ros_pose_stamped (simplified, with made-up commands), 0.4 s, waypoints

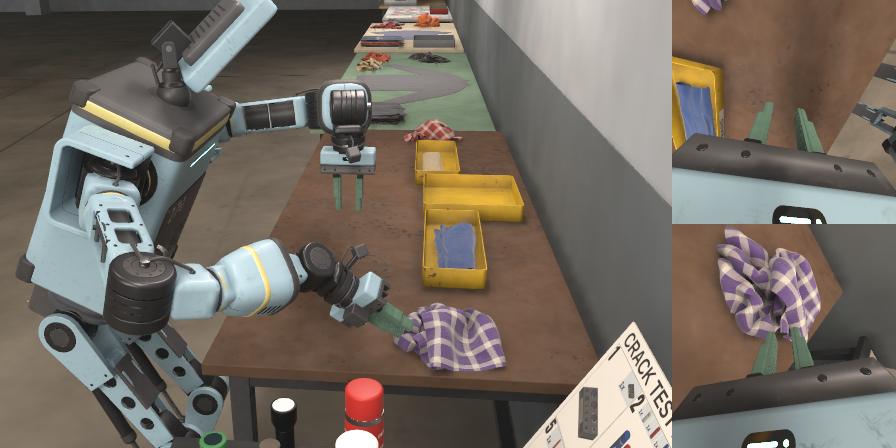R 603 -285 58, 77 16 -62, 63 -39 68, 21. L 479 -16 195, 0 0 -100, -100 0 0, 31. Base. Camera 633 -1402 701, -12 92 -37, 99 12 -1
right_pose: {position: {x: 0.6034, y: -0.2849, z: 0.0578}, orientation: {x: 0.731, y: 0.525, z: 0.400, w: 0.176}}
right_gripper: {position: 0.0205}
left_pose: {position: {x: 0.4792, y: -0.0163, z: 0.1946}, orientation: {x: 0.707, y: -0.707, z: 0.000, w: 0.001}}
left_gripper: {position: 0.0311}
base: {forward: 0.0000, left: 0.0000, turn_left: 0.000}

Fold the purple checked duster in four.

right_pose: {position: {x: 0.6287, y: -0.2794, z: 0.0373}, orientation: {x: 0.730, y: 0.525, z: 0.400, w: 0.177}}
left_pose: {position: {x: 0.4793, y: -0.0163, z: 0.1950}, orientation: {x: 0.707, y: -0.707, z: 0.000, w: 0.001}}
base: {forward: 0.0001, left: 0.0000, turn_left: 0.000}
